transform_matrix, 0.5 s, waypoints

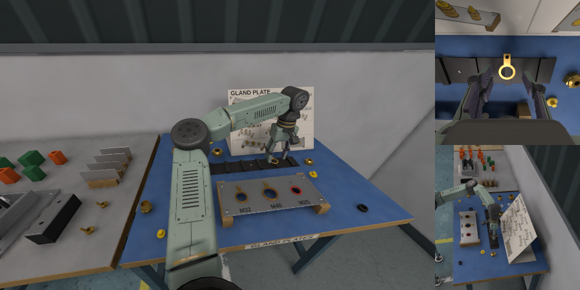R 685 -323 923, -1 0 -100, 1 -100 0, 57. Base. Camera 243 -11 1324, 81 -11 -58, -13 -99 0
matrix: 1.000 0.005 -0.006 0.685 0.005 -1.000 -0.002 -0.323 -0.006 0.002 -1.000 0.923; gripper: 0.057
base: 0.000 0.000 0.000

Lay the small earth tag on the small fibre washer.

matrix: 1.000 0.006 0.005 0.685 0.006 -1.000 -0.002 -0.321 0.005 0.002 -1.000 0.909; gripper: 0.050
